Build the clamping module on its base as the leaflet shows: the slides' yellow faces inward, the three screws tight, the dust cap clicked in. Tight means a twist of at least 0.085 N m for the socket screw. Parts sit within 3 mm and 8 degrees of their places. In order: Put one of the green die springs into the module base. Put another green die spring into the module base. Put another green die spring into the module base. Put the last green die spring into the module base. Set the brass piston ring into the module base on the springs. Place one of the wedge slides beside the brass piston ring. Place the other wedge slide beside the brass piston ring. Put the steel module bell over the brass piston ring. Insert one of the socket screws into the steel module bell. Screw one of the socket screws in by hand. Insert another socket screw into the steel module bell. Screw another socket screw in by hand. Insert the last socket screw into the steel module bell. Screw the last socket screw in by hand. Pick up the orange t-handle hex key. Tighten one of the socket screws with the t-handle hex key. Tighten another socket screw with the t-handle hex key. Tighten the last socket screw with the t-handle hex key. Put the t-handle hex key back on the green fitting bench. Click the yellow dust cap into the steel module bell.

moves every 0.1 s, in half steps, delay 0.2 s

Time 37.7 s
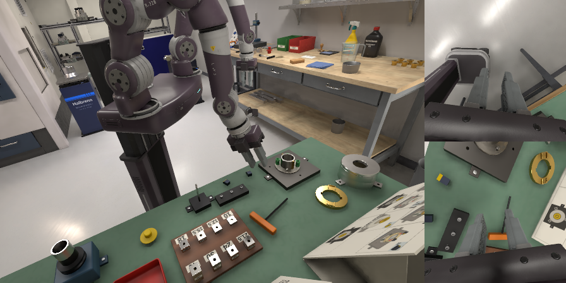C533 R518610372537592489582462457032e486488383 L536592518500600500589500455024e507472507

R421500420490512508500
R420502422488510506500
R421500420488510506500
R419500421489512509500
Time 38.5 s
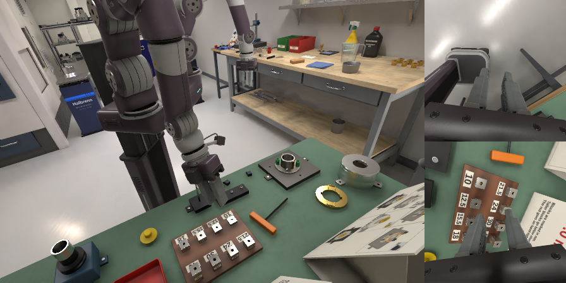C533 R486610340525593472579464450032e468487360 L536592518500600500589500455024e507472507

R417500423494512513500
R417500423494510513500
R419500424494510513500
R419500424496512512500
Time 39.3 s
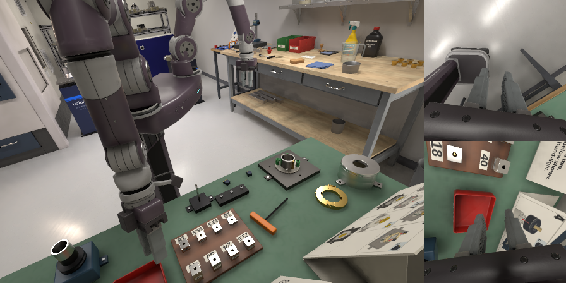C533 R450610305506593463575472440032e445489345 L536592518500600500589500455024e507472507

R420498427500510507500
R418498425500510507500
R420498427500508507500
R420498427499508504500
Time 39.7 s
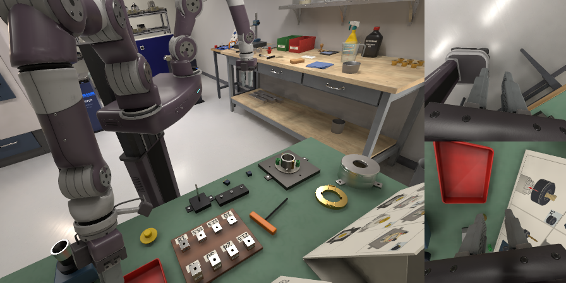C533 R435611291499593463572475436032e435493339 L536592518500600500589500455024e507472507

R418498425499510504500
R417498427500510507500
R413500429502510511500
R413504429506510516500
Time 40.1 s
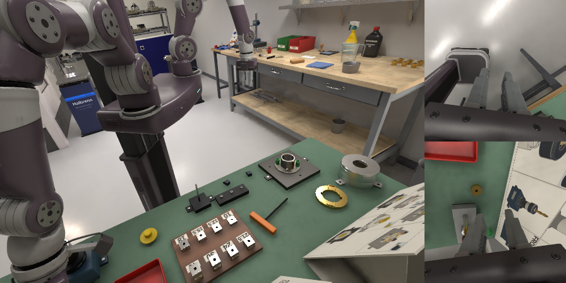C533 R418611274494593464569478431032e427499334 L536592518500600500589500455024e507472507

R418514433508512520500
R428538442508514523500
R437558451506514523500
R452556461504510522500
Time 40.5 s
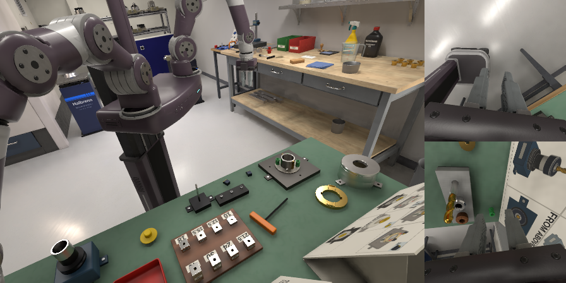C533 R401616260479593471565491425032e423515327 L535592518500600500589500455024e507472507

R467542474503508517500
R484522489
hold
hold
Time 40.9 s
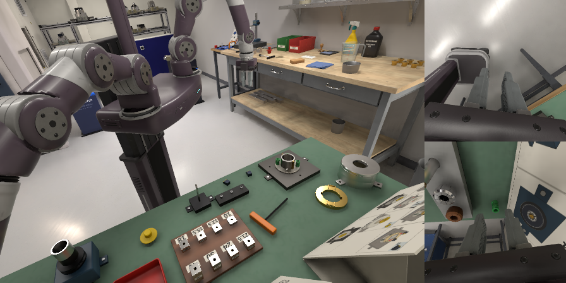C533 R394626253467591475561500421032e423531323 L535592518500600500589500455024e507472507

R499498502
R497502500 Le491504496
R491516496499500502500
R483528493
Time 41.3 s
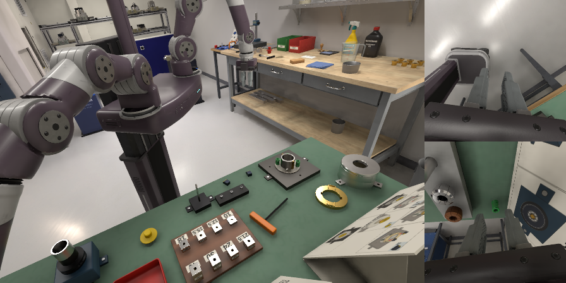C533 R393627253467591474561500421032e423532323 L536592518500600500589500455024e507473507

R481534492
R484538491
R489532492
R490526493499500502500
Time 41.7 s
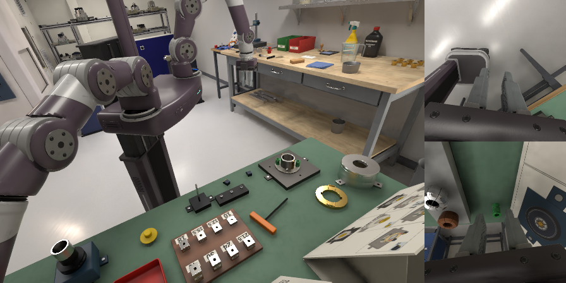C533 R389635251467591475561500421032e421543322 L535592518500600500589500455024e506473506

R492520494
R492516497
hold
hold
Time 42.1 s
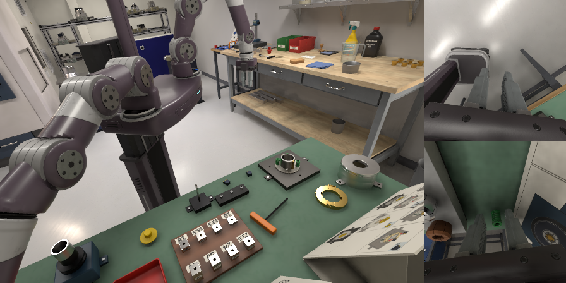C533 R388639250466591475561500421032e420552323 L535592518500600500589500455024e506473506

R500498500
hold
R499498502500500500476
hold
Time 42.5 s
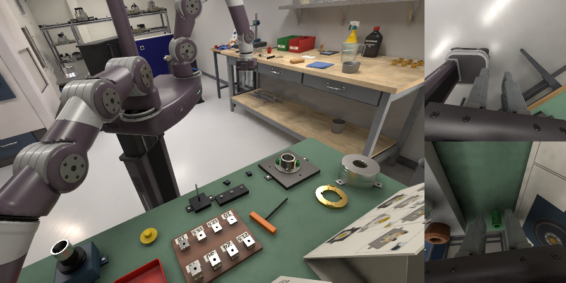C533 R388639249466590474561500421032e420553323 L535592518500600500589500455024e506473506

R500498503
hold
hold
hold
hold
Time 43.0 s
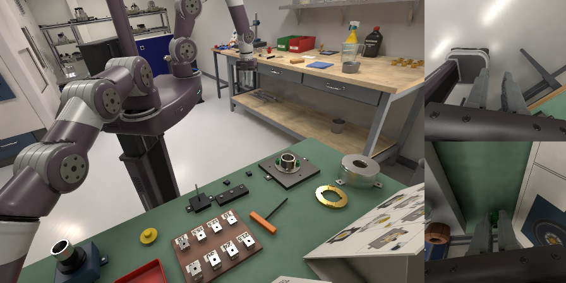C533 R388639249466590474561500421014e420553323 L535592518500600500589500455024e506473506

hold
R502496504
hold
R502496504
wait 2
R505474503500496500500
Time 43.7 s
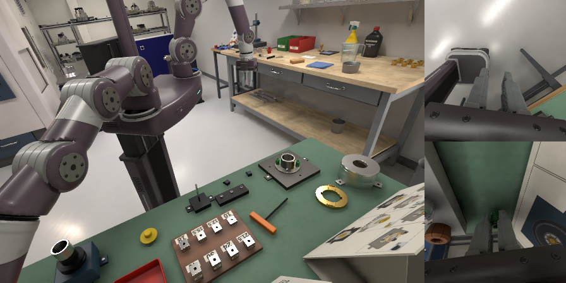C533 R388639250466590474561500421014e421551323 L535592518500600500589500455024e506473506

R514450505503490500500
R538432512507476500500
R561426518512462501500
R579436526514454500500
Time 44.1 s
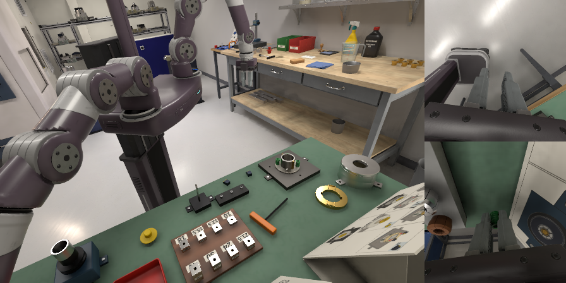C533 R390633250467591473566501425014e422538322 L535592518500600500589500455024e506473506

R591454534513450499500
R597474539513450499500
R599490543511450498500
R601496544508450499500
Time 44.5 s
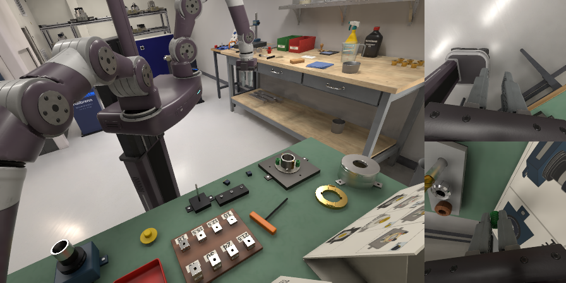C533 R411620257478593471590508457014e429519325 L536592518500600500589500455024e506473506

R600498546508452499500
R600500548508452499500
R602500547507450500500
R602500547506450499500
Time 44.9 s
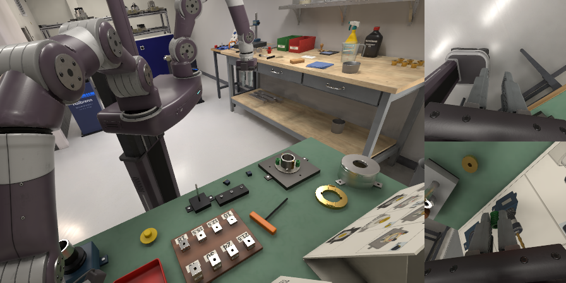C533 R433620267489595470599509494014e438511328 L536592518500600500589500455024e506473506

R600498548507450497500
R600498548507450497500
R601500551505450496500
R597500556504450498500
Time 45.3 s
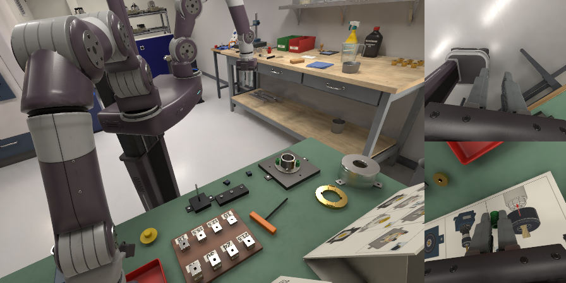C533 R455620277501596472595509531014e448506330 L536592518500600500589500455024e506473506

R593500563504450498500
R591498569504450498500
R588496574504450498500
R583496573505450496500
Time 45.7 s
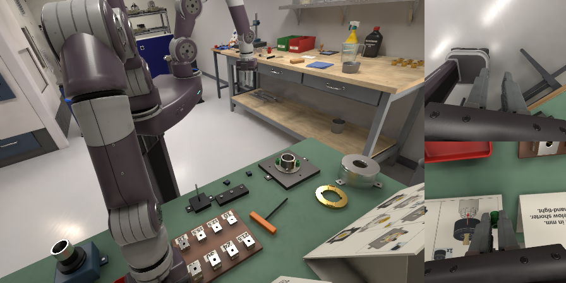C533 R473620288510597476579507561014e458503335 L536592518500600501589500455024e506473506

R582498575505448496500
R581498576503448495500
R582496575503450495500
R582496575503450495500
